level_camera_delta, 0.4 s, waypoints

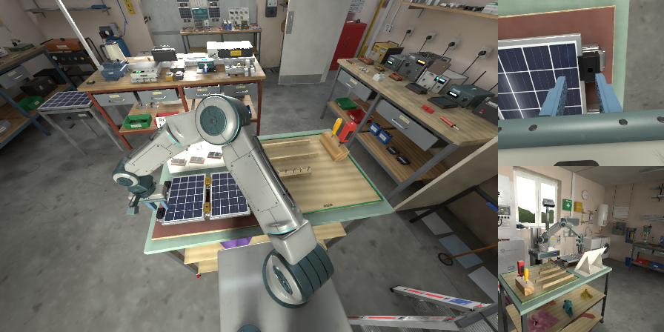R -355 612 311, 1 100 0, -99 1 -14, 36. Base. Camera 738, 0 76 65, 100 0 0

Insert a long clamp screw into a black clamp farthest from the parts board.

R626494561500508499500 B500500500
